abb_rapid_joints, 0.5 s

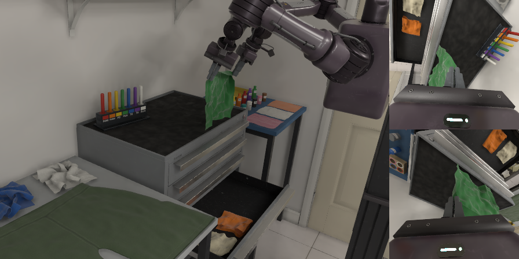R joints 117 35 -108 107 -68 -1 123, 550 -99 1191, 41 10 -90, -59 78 -18, 2. L joints 121 35 -109 107 -70 2 89, 549 112 1212, 41 -7 -91, 88 31 37, 2. Torso joints 868. Base. Camera -98 1261 1545, 48 -79 -39, -84 -54 7
T_ROB_R: MoveAbsJ [116.9,35.3,-107.5,107.1,-68.3,-1.2,122.8], vmax, fine, tool0;
T_ROB_R: g_MoveTo 2.4;
T_ROB_L: MoveAbsJ [121.5,35.4,-109.2,107.2,-70.0,2.3,89.0], vmax, fine, tool0;
T_ROB_L: g_MoveTo 1.9;
Set_torso [868.4];
Set_base [0.0,0.0,0.0];

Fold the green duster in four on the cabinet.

T_ROB_R: MoveAbsJ [116.8,38.3,-106.4,117.2,-70.0,-4.8,129.8], vmax, fine, tool0;
T_ROB_R: g_MoveTo 0.0;
T_ROB_L: MoveAbsJ [122.8,38.7,-109.1,118.0,-70.4,-1.0,95.9], vmax, fine, tool0;
T_ROB_L: g_MoveTo 0.2;
